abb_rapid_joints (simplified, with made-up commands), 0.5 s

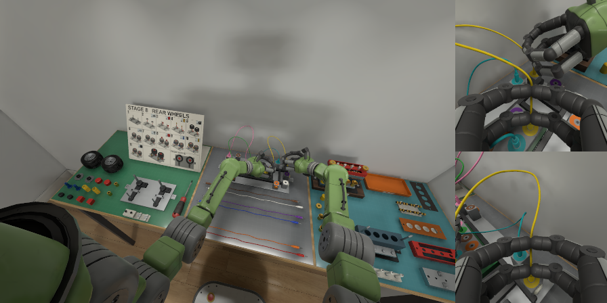R joints 13 17 38 26 81 -65 25, 727 -152 942, 64 61 -46, 69 -72 1, 0, tips 18 -5 132, 18 6 132, -18 6 131, -18 -7 131. L joints -13 4 38 46 66 -52 41, 659 -80 943, 55 -70 -46, -79 -62 -1, 0, tips 18 5 133, 18 -6 133, -18 -7 132, -18 6 132. Torso joints 786. Base. Camera 102 17 1632, 65 14 -74, 21 -98 0
T_ROB_R: MoveAbsJ [12.5,16.5,37.8,26.1,80.7,-65.3,24.5], v10, fine, tool0;
T_ROB_R: g_MoveTo 0.0;
T_ROB_R: Set_thumb [18.2,-5.5,131.9];
T_ROB_R: Set_index [18.4,6.0,131.7];
T_ROB_R: Set_middle [-18.4,6.1,130.9];
T_ROB_R: Set_ring [-18.4,-7.5,130.8];
T_ROB_L: MoveAbsJ [-13.1,4.2,38.1,45.5,65.7,-51.9,40.6], v10, fine, tool0;
T_ROB_L: g_MoveTo 0.0;
T_ROB_L: Set_thumb [18.0,5.4,132.7];
T_ROB_L: Set_index [18.4,-6.0,132.7];
T_ROB_L: Set_middle [-18.4,-6.8,131.9];
T_ROB_L: Set_ring [-18.4,6.0,132.2];
Set_torso [786.3];
Set_base [0.0,0.0,0.0];

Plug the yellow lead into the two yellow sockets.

T_ROB_R: MoveAbsJ [12.6,13.5,41.3,27.4,79.7,-67.0,27.7], v30, fine, tool0;
T_ROB_R: g_MoveTo 13.0;
T_ROB_R: Set_thumb [18.2,-14.2,130.9];
T_ROB_R: Set_index [18.4,13.8,130.6];
T_ROB_R: Set_middle [-18.4,15.4,130.6];
T_ROB_R: Set_ring [-18.4,-14.9,130.4];
T_ROB_L: MoveAbsJ [-13.2,2.0,40.4,46.9,64.5,-53.7,43.5], v20, fine, tool0;
T_ROB_L: g_MoveTo 13.0;
T_ROB_L: Set_thumb [18.0,13.9,130.5];
T_ROB_L: Set_index [18.4,-14.9,130.5];
T_ROB_L: Set_middle [-18.4,-15.5,130.4];
T_ROB_L: Set_ring [-18.4,15.9,130.8];
Set_torso [785.4];
Set_base [-0.2,-0.1,0.0];
